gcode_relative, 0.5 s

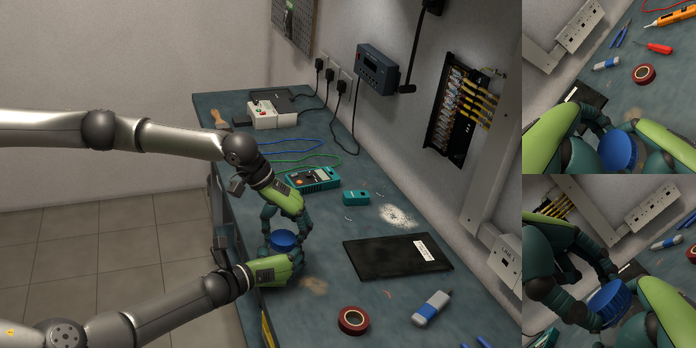R 770 139 58, 48 87 -15, 88 -46 14, 28, tips 15 18 123, 20 64 123, 5 57 123, -12 62 119, -27 88 110. L 754 112 102, 0 0 -100, -93 38 0, 49, tips 21 -14 124, 23 -79 125, 5 -77 125, -10 -43 56, -22 -41 51. Camera 554 -650 784, 16 82 -55, 99 -17 3

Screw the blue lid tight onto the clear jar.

T1 G91 G1 X1.3 Y2.7 Z1.3 A-0.2 B-0.4 C-1.4 S12.8
T1 M100 (middle) -0.2 1.6 1.2
T1 M100 (little) 0.2 1.3 -0.3
T2 G91 G1 X0.0 Y-1.1 Z1.1 A-0.1 B0.2 C0.6 S33.8
